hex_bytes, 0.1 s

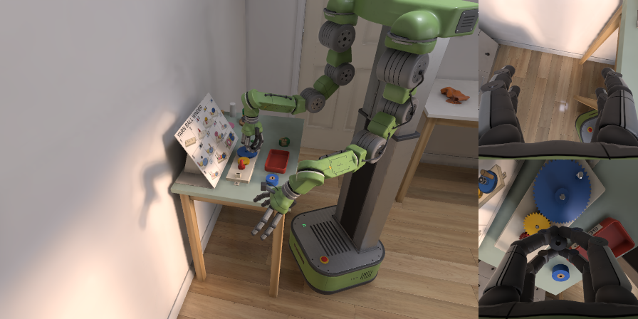R 38 813 1169, 0 100 -1, 87 0 49, 0, tips 19 -5 145, 18 7 145, -18 6 144, -18 -6 144. L 48 778 703, -60 80 5, 8 0 100, 126, tips 18 74 147, 18 -74 147, -18 -74 147, -18 74 147. Base. Camera 902, -2 60 80, 100 3 0

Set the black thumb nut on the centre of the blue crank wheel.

8C982F80D8007FA747FFF800800800800800800800800800800800800800800800800800800000800800800800800800800800800800800800800800800
